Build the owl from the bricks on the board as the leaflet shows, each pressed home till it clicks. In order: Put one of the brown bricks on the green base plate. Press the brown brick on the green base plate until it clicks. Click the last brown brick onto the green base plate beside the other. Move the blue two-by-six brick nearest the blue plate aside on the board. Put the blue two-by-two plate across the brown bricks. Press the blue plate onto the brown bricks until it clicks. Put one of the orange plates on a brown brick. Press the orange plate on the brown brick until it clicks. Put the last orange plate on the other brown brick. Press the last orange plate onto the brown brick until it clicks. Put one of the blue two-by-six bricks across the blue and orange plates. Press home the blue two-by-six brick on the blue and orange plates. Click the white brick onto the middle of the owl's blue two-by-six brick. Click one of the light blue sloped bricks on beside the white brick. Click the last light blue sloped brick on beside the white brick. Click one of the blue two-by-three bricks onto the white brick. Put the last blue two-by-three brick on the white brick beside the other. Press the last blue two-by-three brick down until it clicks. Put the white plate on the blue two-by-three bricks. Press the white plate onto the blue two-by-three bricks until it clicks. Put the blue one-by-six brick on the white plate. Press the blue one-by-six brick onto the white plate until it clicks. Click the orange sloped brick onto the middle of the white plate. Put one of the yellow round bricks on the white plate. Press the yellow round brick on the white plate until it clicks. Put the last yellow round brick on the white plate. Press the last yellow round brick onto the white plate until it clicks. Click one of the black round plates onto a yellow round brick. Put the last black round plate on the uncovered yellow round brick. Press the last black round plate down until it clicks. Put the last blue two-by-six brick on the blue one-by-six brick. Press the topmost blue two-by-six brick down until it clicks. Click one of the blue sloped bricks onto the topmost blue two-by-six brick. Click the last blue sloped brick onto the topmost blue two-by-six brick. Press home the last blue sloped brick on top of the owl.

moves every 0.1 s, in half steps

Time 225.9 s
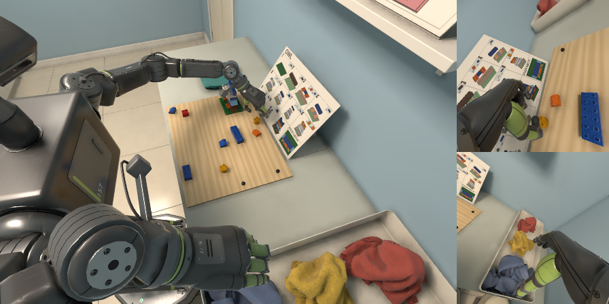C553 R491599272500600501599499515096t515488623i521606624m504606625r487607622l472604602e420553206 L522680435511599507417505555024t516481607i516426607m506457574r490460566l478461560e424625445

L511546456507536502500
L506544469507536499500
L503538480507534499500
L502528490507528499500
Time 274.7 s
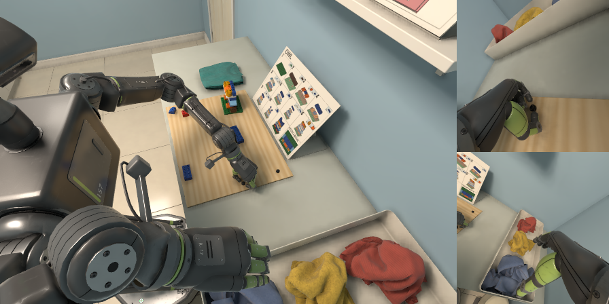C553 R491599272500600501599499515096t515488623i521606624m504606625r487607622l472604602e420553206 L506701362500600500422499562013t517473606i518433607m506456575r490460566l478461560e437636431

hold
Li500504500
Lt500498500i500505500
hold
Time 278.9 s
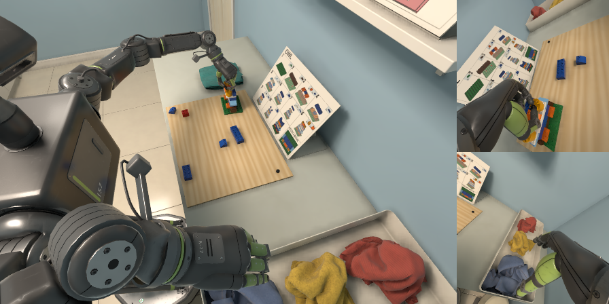C553 R491599272500600501599500515096t515488623i521606624m504606625r487607622l472604602e420553206 L490669470500600500419500558004t518467607i518441608m507455563r490457556l478458552e407612454

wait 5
L497496497
hold
hold
hold
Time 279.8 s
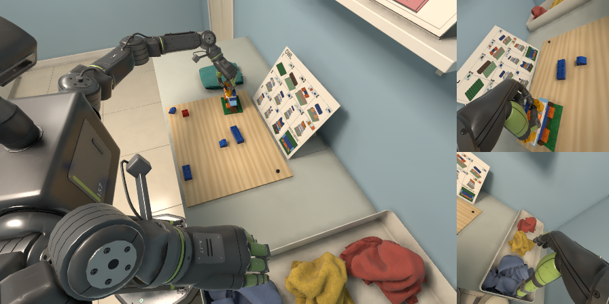C553 R491599272500600501599500515096t515488623i521606624m504606625r487607622l472604602e420553206 L490669470500600500418500558004t518467607i518441608m507455563r490457556l478458552e407611455

L500500497501500501500
L500502497
L500504497501502501500
L500504497
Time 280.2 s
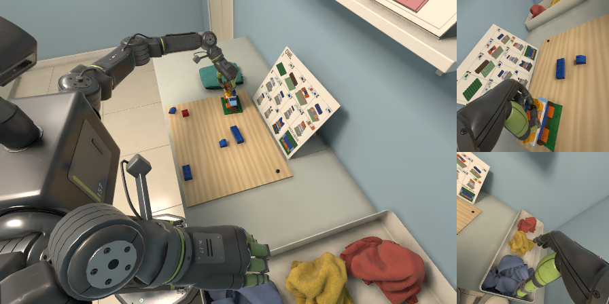C553 R491599272500600501599500515096t515488623i521606624m504606625r487607622l472604602e420553206 L491670470499600501419499558004t518467607i518441608m507455563r490457556l478458552e407611454

L500502497
L499500499
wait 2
L499498499
L499500499501498501500
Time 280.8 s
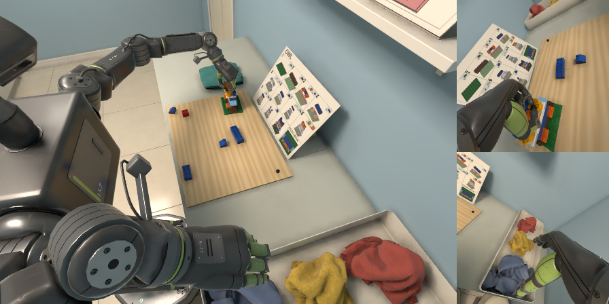C553 R491599272500600501599500515096t515488623i521606624m504606625r487607622l472604602e420553206 L491671470499600501419499558004t518467607i518441608m507455563r490457556l478458552e408612454

L499500499
L499502499
L499504499
L499508499
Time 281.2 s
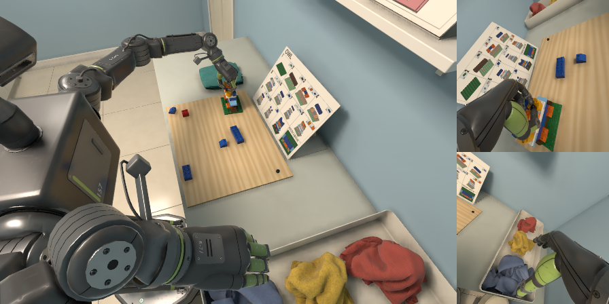C553 R491599272500600501599499515096t515488623i521606624m504606625r487607622l472604602e420553206 L491672470498600501418498558004t518467607i518441608m507455563r490457556l478458552e408612454

L499510499
L499510499
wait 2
L499506499
L499502499
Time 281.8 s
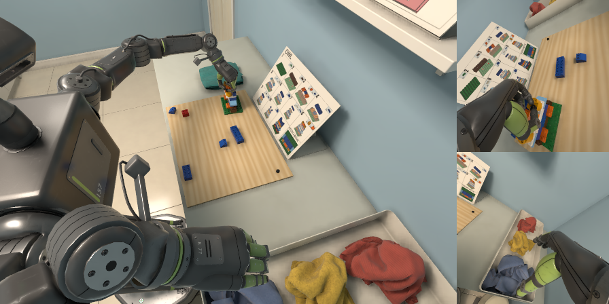C553 R491599272500600501599499515096t515488623i521606624m504606625r487607622l472604602e420553206 L491672470498600501418498558004t518467606i518441608m507455563r490457556l478458552e408612454

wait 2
L499500499
hold
Lt500497498i501503499
Lt500499500i500501500
Lt500501500i500499500
Lt500504500i499497500
